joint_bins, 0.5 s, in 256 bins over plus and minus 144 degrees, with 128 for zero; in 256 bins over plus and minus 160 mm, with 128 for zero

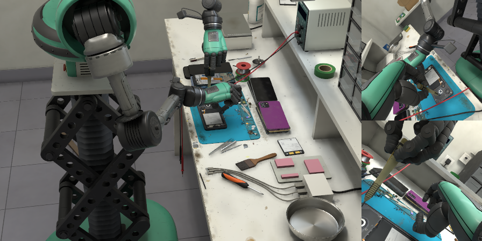R joints 18 20 -73 93 122 55 -87, 429 51 816, 61 12 -79, 77 16 62, 16, tips 17 25 106, 17 68 107, 6 44 74, -10 41 66, -21 39 60. L joints 69 64 -94 109 110 -47 -67, 360 145 894, -1 -5 -100, 8 100 -5, 5, tips 15 -36 124, 24 -55 125, 6 -57 125, -11 -43 56, -22 -42 51. Torso joints 343. Base. Camera 75 -1509 1888, 9 81 -58, 99 -12 -1

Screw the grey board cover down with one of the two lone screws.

128 128 128 128 128 128 128 42 128 128 128 128 128 128 128 128 128 128 128 128 128 128 128 122 134 129 141 82 140 192 0 128 128 129 128 128 128 128 128 128 128 128 128 128 128 128 128 128 128 128
